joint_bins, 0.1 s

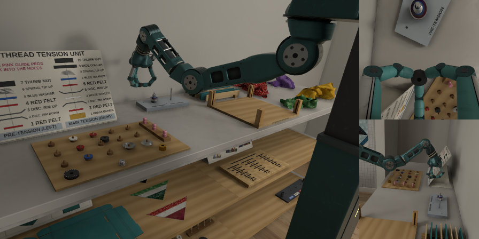R joints -16 60 68 -15 -88 -160, 679 139 124, 4 1 -100, -99 16 -3, 25, tips 0 -21 135, 18 10 135, -18 10 135. Torso joints 575. Base. Camera -267 725 431, 69 -62 -37, -63 -77 9

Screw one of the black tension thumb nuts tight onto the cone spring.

136 133 116 130 133 128 18 128 128 128 128 128 128 128 128 128 128 128 128 128
